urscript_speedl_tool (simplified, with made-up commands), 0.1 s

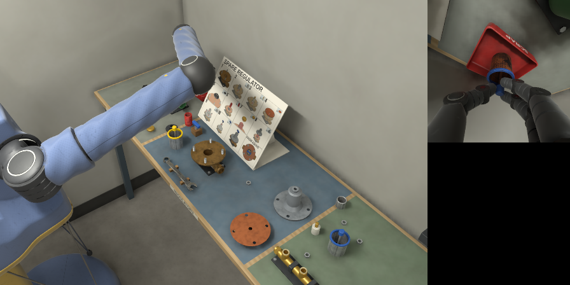R -75 1126 1697, 20 83 52, -94 2 34, 6, tips 0 -15 175, 15 12 177, -15 14 178. Base. Camera 1233, -2 68 73, 100 2 0

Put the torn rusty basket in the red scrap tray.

speedl(in_tool([0.000, 0.000, 0.000, 0.00, 0.00, 0.00]), a=5)
rq_move(255)
set_thumb([0.000, 0.000, 0.000])
set_index([0.000, 0.000, 0.000])
set_middle([0.000, 0.000, 0.000])
set_base([0.000, 0.000, 0.00])
